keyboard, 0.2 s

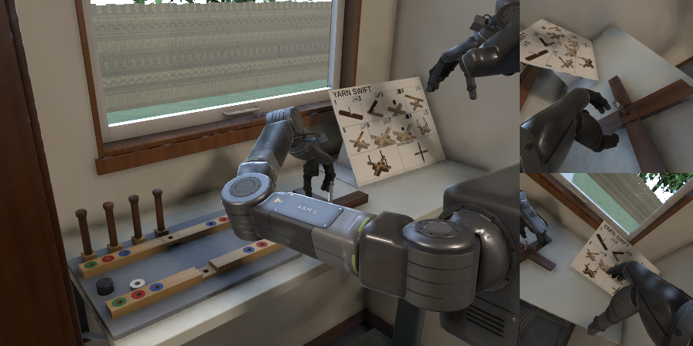R 481 223 1098, 0 100 0, -59 0 81, 96, tips 15 -12 123, 21 106 124, 4 106 125, -13 107 122, -28 104 102. L 149 470 1043, 3 100 -3, -74 0 -67, 50, tips 15 -14 125, 23 -79 126, 6 -79 126, -10 -41 65, -21 -39 59. Base. Camera 1406, 0 37 93, 100 1 0

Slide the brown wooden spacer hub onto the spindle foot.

L> a13 r2 s10 q8 ring 0 0 1
